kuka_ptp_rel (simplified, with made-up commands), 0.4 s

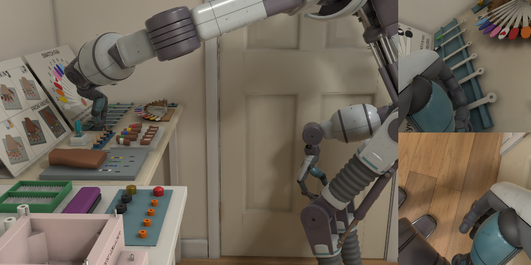R joints -9 13 -16 109 3 -75 8, 166 -155 446, -62 -13 -77, 75 17 -63, 37, tips 21 29 153, 30 87 155, 6 87 154. L joints 85 59 -75 72 112 -49 -59, 786 435 790, 2 -2 -100, -58 81 -3, 0, tips 24 -46 134, 27 -70 136, 9 -54 92. Torso joints 461. Base. Camera -383 1488 1204, 55 -79 -28, -82 -57 -2

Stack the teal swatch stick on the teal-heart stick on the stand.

R: GRIP(36.9)
L: SET_thumb({thumb_x 0.0, thumb_y -1.4, thumb_z -0.3})
L: SET_index({index_x 0.9, index_y 0.5, index_z -0.9})
L: SET_middle({middle_x 0.0, middle_y -0.1, middle_z -4.1})
